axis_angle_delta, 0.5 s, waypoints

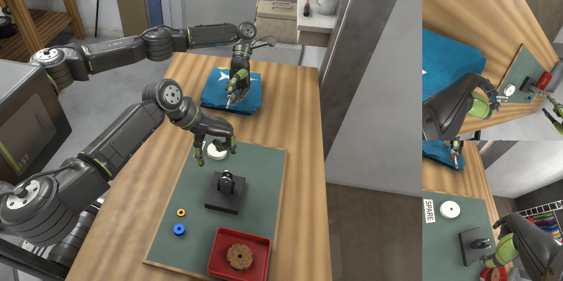R 562 84 147, 20 -23 -95, 77 64 1, 50, tips 15 3 124, 15 91 126, 6 44 74, -10 40 66, -21 40 59. L 540 374 104, -25 -96 -7, -34 2 94, 15, tips 15 -32 124, 23 -62 125, 6 -62 124, -10 -43 56, -22 -42 51. Base. Camera 664 -398 742, -16 65 -74, 97 25 1

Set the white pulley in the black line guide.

right position: -3.2 11.4 -6.3; rotation: -0.01 0.00 1.00 10.2; gripper: 5.0; thumb: 0.0 0.0 0.0; index: 0.0 0.0 0.0; middle: 0.0 0.0 0.0; ring: 0.0 0.0 -0.1; little: -0.1 0.0 0.0
left position: 0.0 0.0 0.0; gripper: 0.0; thumb: 0.1 -1.7 -0.5; index: -0.1 1.0 -0.3; middle: 0.0 0.8 -0.3; ring: 0.0 0.0 0.0; little: 0.1 0.0 0.0
base: 0.0 0.0 0.0
